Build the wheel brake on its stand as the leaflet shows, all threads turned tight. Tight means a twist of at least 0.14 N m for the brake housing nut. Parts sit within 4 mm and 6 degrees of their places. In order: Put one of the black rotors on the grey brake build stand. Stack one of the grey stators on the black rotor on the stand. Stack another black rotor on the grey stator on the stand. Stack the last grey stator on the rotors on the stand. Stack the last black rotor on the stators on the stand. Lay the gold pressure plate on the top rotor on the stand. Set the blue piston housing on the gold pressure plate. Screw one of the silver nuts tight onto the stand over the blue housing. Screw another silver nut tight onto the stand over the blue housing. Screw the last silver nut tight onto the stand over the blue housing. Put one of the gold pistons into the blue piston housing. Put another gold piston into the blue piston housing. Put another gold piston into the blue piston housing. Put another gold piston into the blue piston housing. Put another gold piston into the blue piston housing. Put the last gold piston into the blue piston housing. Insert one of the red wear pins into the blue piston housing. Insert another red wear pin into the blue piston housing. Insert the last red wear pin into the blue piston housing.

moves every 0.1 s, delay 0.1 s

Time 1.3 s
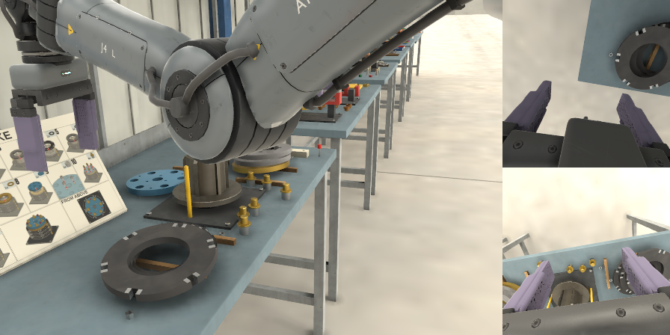C519 R532548496500600500466500406094e601455501 L433553409500600500534500594094e496522349

hold
L499499500
L496495502500502503500
L492489505500506508500
L487482508500510513500
L483475512499514517500
L481468516499518521500
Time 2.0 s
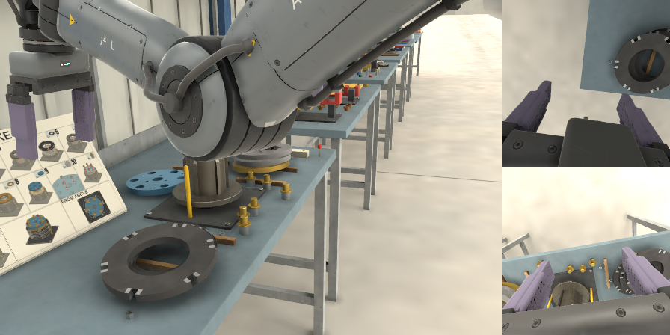C519 R533548496500600500466500406094e601455501 L430548411489599501541504591094e495522348

L482462522499521525500
L484459528498523528500
L488457534498525529500
L493459538500527529500e483490486
L500466541501528528500e481488483
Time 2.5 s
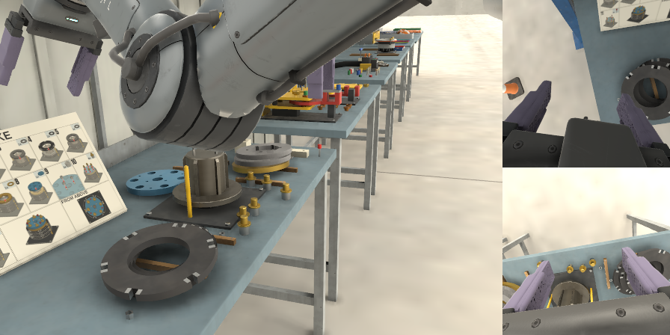C519 R532548496500600500466500406094e601455501 L421527425445583513566533567094e488518344

L506476540501528525500e480487480
L510486538501528521500e480485479
L513497533500528516500e479481478
L516509526498528512500e479477478
L517519516494528508500e479474477
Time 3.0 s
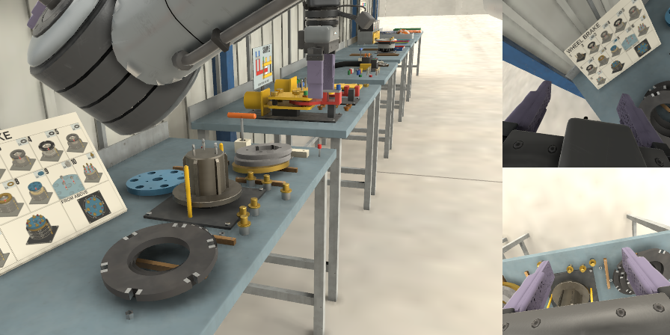C519 R532548496500600500466500406094e601455501 L427516447433552553571565526094e474507331

L516529504489528504500e480470478
L512537490485526501500e481465478
L506542473482523498500e483462478
L499543456479519494500e486461479
L492540441477514491500e489461481
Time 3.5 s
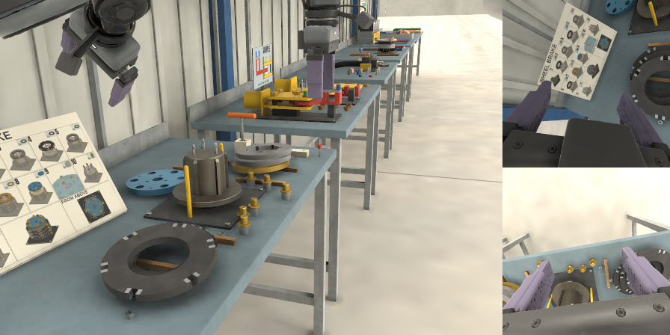C519 R532548496500600500466500406094e601455501 L433533445458562566568570478094e466492322

L488533430477509489500e491459481
L486525422478504488500e494462479
L486516418479499487500e496465481
Re500497500 L487509419481496486500e499466483
L490503423483494487500e501469485
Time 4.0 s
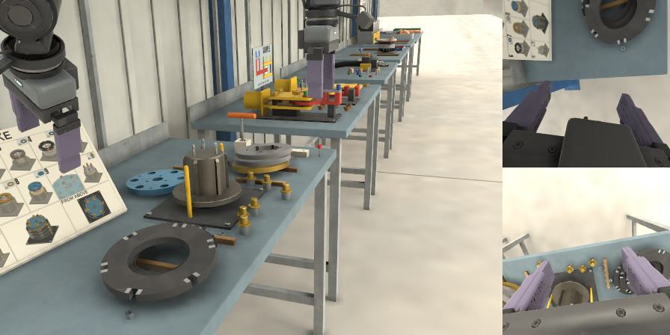C519 R532548496500600500466500406094e601455501 L426550401483592534575535443094e461468308

L493496431486492488500e502473485
L496492440488491489500e502479489
L498491451491491491500e502483491
L500492461493493492500e502487493
L500493471495494494500e502490495
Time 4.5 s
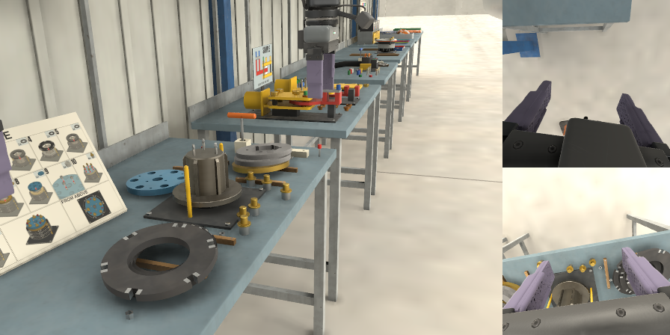C519 R532548496500600500466500406094e601455501 L422548370498599512586508449094e462458302

L500495483497496497500e502492496
L500498492
L500499498
hold
hold
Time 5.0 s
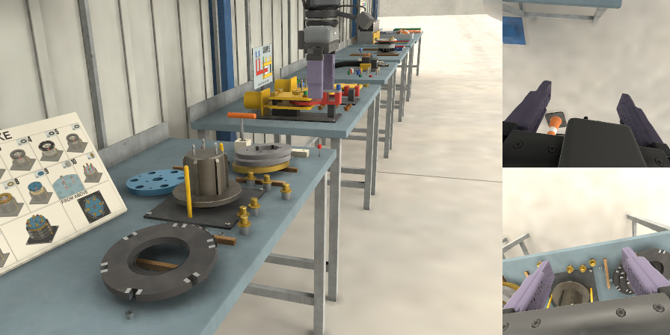C519 R532548496500600500466500406094e601455501 L422546361503600507589501454094e462455299

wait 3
R500501501499501501500
R500502502498502502500
R500502502498503502500
R499503502498503502500e505507500
R498504502497503502500
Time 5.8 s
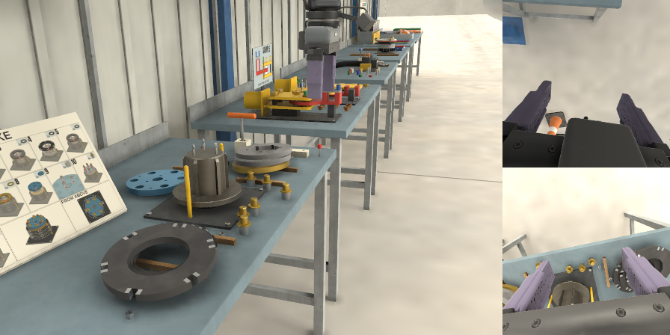C519 R532549497497600497463496407094e604459501 L422546361503600507589501454094e462455300

R497504501496503503500
R496506499495503504500e507518499
R494507497495503504500e507518500
R492507496494503504500e504523500
R489509493493503504500e503525500 Le500498500
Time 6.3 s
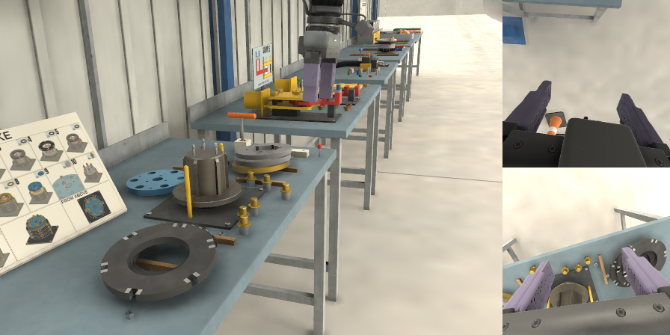C519 R530552496491599490459487410094e608467501 L422546361503600507589501454094e462455299

R487510490493502505500e501527499
R482509487493501505500e496527499
R480510484492500505500e493530498
R474508480492499506500e487530498
R472508476492497505500e484529497
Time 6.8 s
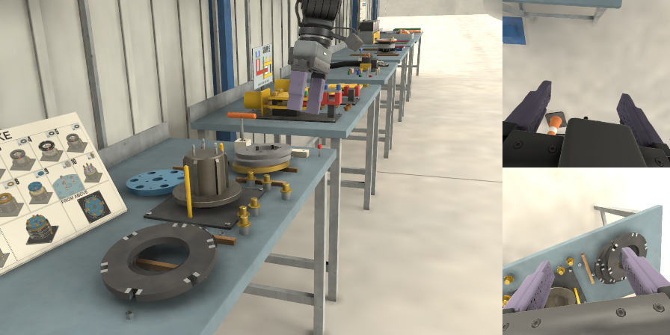C519 R521557491481595477459471414094e607482501 L422546361503600507589501454094e462454300

R468505473492496506500e478528497
R465503469492494506500e474527496
R463501464492492506500e469525495
R462499458492490506500e464521494
R462499452493487506500e460518492
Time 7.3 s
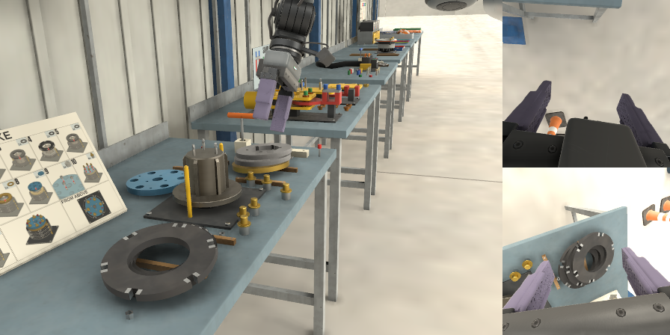C519 R503559475474588460471454416094e593498499 L422546361503600507589501454094e462454300

R464500447494484506500e456513491
R466500443496481506500e453507490
R469498443497480506500e452502488
R473496445498479506500e452496487
R476495447501479507500e453491486
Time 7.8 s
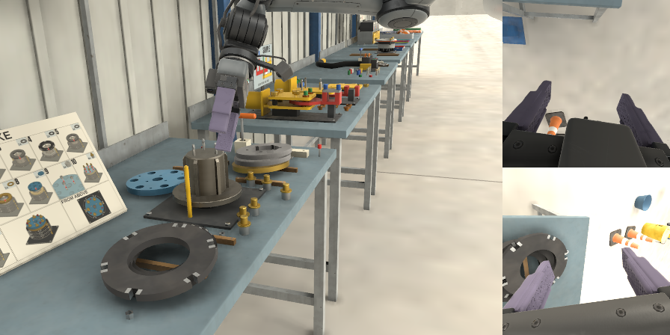C519 R480559443482580443509444418094e562503493 L422546361503600506589501454094e462454300

R479494451503479507500e455486485
R482494456504479506500e455481483
R484495463506480506500e457478481
R486495469507481506500e461474481
R487495475508481506500e464471480
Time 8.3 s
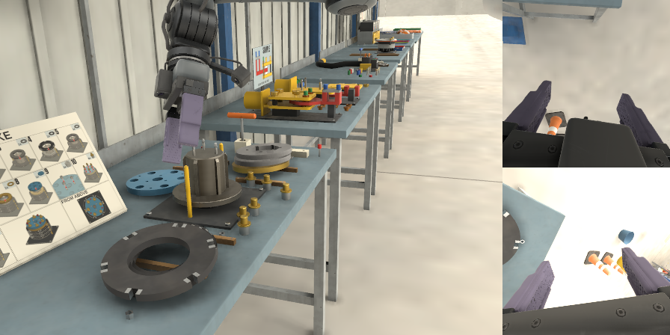C519 R470556420494583444544452424094e542495486 L422546361503600507589501454094e462454300

R488495482510483506500e468470480
R488495488511484505500e472468479
R489496493511485505500e475469479
R488495498511487505500e479470480
R488494502511489505500e484470482
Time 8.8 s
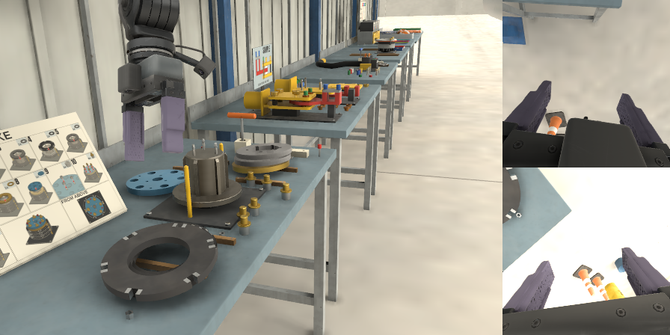C519 R462554411501592461572472436094e524478476 L422546361503600507589501454094e462454300

R488493505511490505500e487471482
R489493507511490504500e488473482 Le500501500
R488493509510492504500e491475483
R490493509509494503500e493481485
R490491509508494503500e495480487
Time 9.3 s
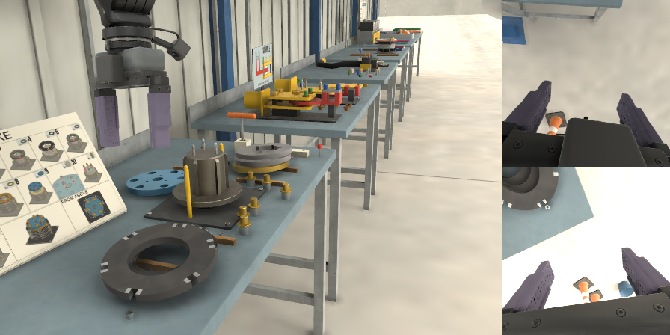C519 R456550414500598481585490448094e517463466 L422547361503600506589500454094e462455300

R492494509507495502500e497484490
R495494507506497502500e497489491
R495495505504498501500e498491493
R496497503502499501500
hold
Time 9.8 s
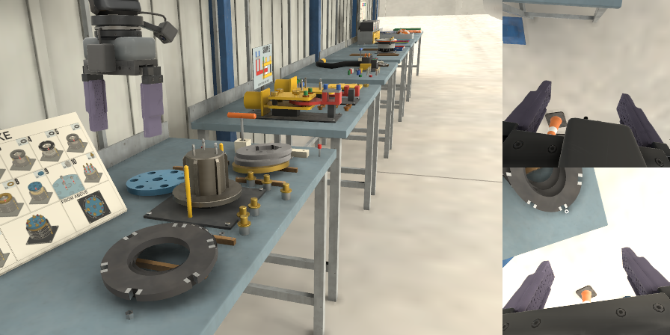C519 R452546419497600493589499454094e514455460 L422546361503600507589501454094e462454300

hold
R500500500 B501499498
B505494489
B511484473
B518474456
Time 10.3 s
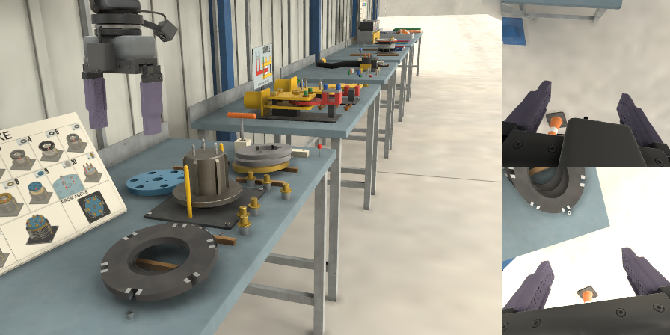C519 R452546424496600493588500452094e517455466 L421546366503600506588500452094e459454308

B523467444
B526464439
B525464439
B522468446
B517475458
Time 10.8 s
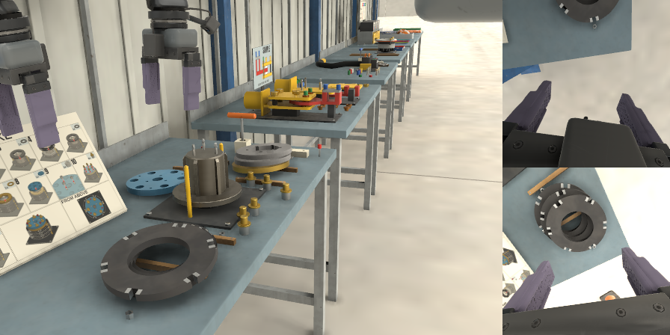C519 R465546472495600495575500434094e538455499 L422546423504600506575501434094e446454358

B510485475
B503495491
hold
hold
hold
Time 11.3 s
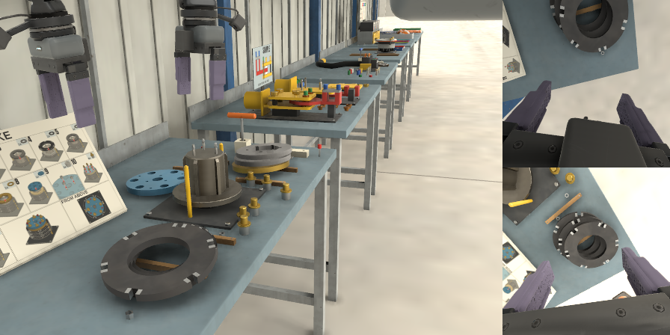C519 R471546485495600495571500429094e544455505 L425546438505600505571500429094e445454368

hold
hold
hold
R500502500 L500502500
R500507500e500507500 L500507500e500507500
R500514500e500515500 L500514500e500515500
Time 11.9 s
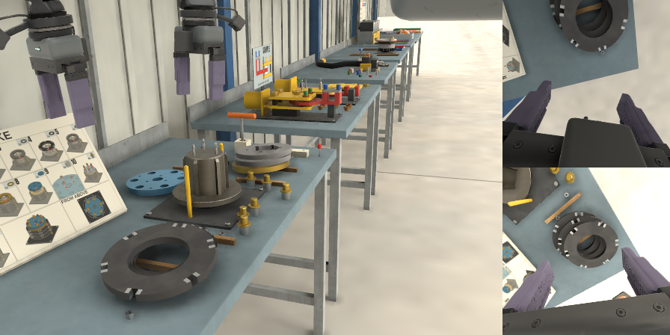C519 R471547485495600495571500429094e543456505 L425547438505600506571501429094e445456368

R501520500e500520500 L501520500e500520500
R500524500e500522500 L500524500e500522500
R500525500e499524500 L500525500e500523500
R500524499e500523500 L500524500e500523500
R500521500e500521500 L500521500e500521500
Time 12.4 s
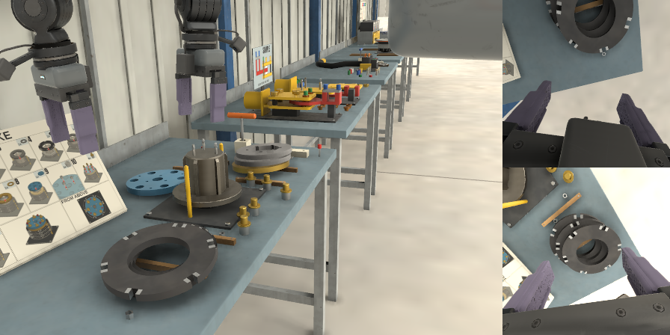C519 R471559485495600495571500429094e543468505 L425559438505600505571501429094e445468368

R500519500e500520500 L500520500e500521500
R500519500e500520500 L500519500e500520500
R500521500e500521500 L500521500e500521500
R500522500e500522500 L500522500e500521500
R500521500e500521500 L500521500e500521500
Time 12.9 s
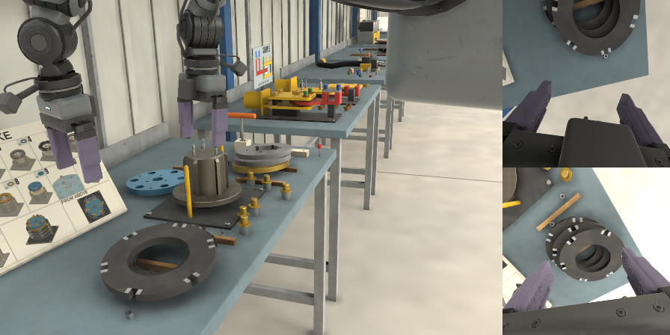C519 R471571485495600495571500429094e543480505 L425571438505600505571501429094e445480368

R500520500e500520500 L500520500e500521500
R500520500e500520500 L500520500e500521500
R500518500e500519500 L500519500e500519500
R500514500e501516500 L500514500e500516499
R499507500e501510500 L500507500e501510499
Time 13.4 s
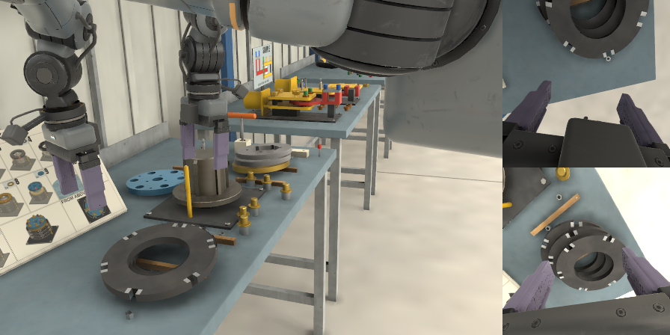C519 R471581485495600495571500429094e543489505 L425581438505600505571501429094e445489368

R500502500
hold
hold
hold
R500501500
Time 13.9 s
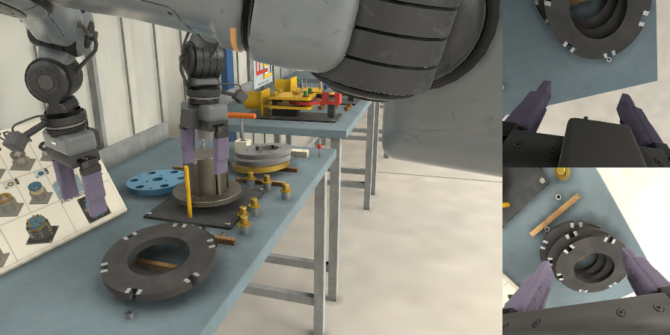C519 R471583485495600495571500429094e544492505 L425583438505600505571501429094e445491368

R500508500501500500470 L500507500501500500470
R500520499504500499500 L500519500502500499500
R500534497506500498500 L500532498504500498500
R500544496508500497500 L500542498505500498500
R501545497508499497500 L501547499506500498500
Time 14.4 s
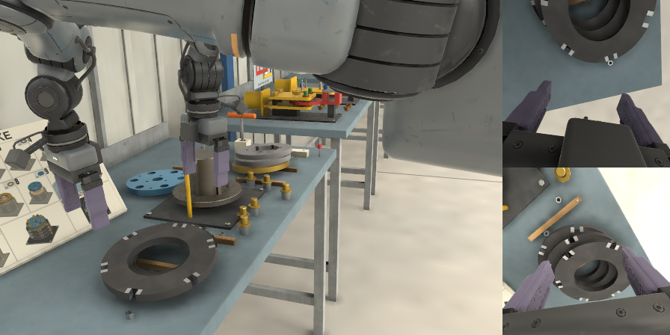C519 R471591485497600500571502429094e540496503 L425591438506599509571502429089e444497366

R501535498507499498500 L501549499506500498500
R500522499e491509489 L500543499506500499500e498524494
R500509500502500500500e496501495 L500533499505499499500
L500520500
L500508500501500500500
